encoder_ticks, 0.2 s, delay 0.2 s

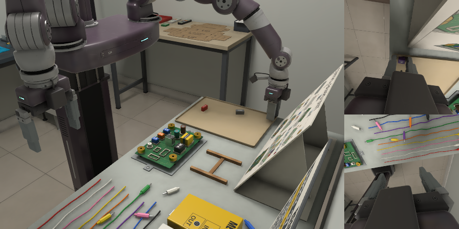R joints 45 15 31 106 0 28 -46, 299 -427 244, 0 1 -100, 0 -100 -1, 94. L joints 12 83 8 48 0 40 -16, 569 294 24, 0 0 -100, -8 -100 0, 28. Torso joints 828. Base. Camera 833 -740 606, -50 71 -50, 82 57 -2
2563,2216,2403,3253,2054,2370,1528,94,2183,2994,2142,2596,2051,2507,1861,28,828,0,0,2048

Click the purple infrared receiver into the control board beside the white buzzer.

2563,2216,2403,3253,2053,2370,1528,94,2183,2993,2143,2596,2051,2507,1862,0,828,0,0,2048
